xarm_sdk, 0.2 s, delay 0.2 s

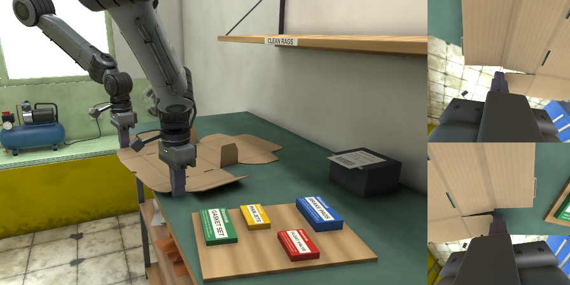R 153 -202 14, 0 -1 -100, -1 -100 1, 0. L 157 178 15, 0 1 -100, -1 -100 -1, 0. Base. Camera -169 -836 378, 53 79 -32, 83 -56 -1
right.set_servo_cartesian([152.6, -202.4, 14.3, 179.6, 0.1, -0.6])
right.set_gripper_position(0)
left.set_servo_cartesian([156.9, 177.6, 14.8, -179.6, 0.1, -0.6])
left.set_gripper_position(0)
base.move(0.0, 0.0, 0.0)

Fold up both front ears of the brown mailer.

right.set_servo_cartesian([153.7, -181.2, 45.9, 185.3, -0.2, -0.5])
left.set_servo_cartesian([156.7, 156.6, 46.3, -185.4, 0.1, -0.5])
